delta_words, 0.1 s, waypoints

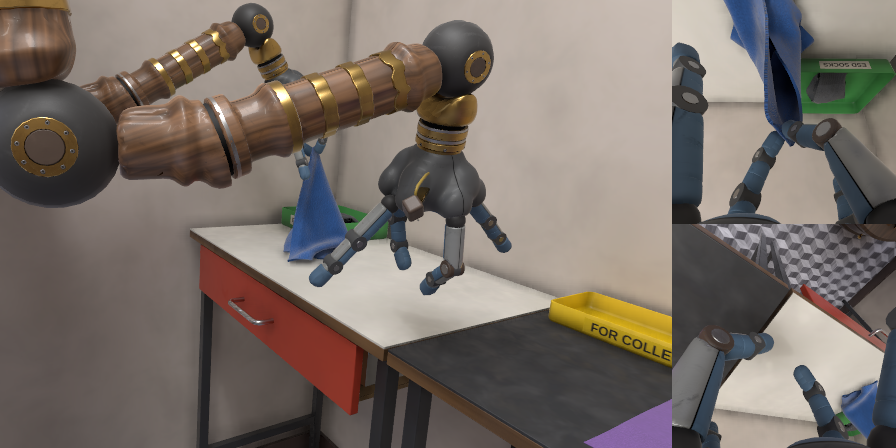R 126 191 686, 0 96 30, -42 -27 87, 42, tips 0 -30 178, 146 0 158, 0 31 179, -146 0 157. L -46 61 1166, 47 82 33, -88 41 24, 1, tips 0 10 179, 124 0 174, 2 -11 178, -116 0 177. Base. Camera 1096, 2 19 98, 100 -8 0

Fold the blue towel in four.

R left 1 cw 1 open 1t500500500i500500500m500501499r500500500 L left 7 down 26 away 39 tipnear 1 tipleft 1 open 1t500477484i505500496m498533476r500500500 B500500500
